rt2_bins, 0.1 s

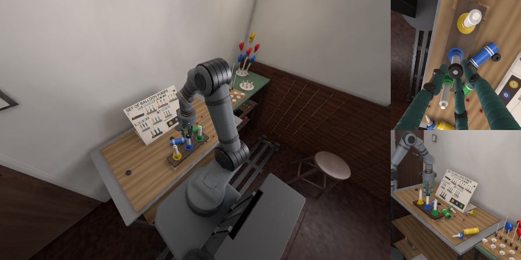R 384 -202 181, 0 0 -100, 50 87 0, 39. Base. Camera -6 115 850, 45 -44 -78, -70 -71 0

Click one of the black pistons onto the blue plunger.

0 128 128 128 128 128 128 164 128 128 128
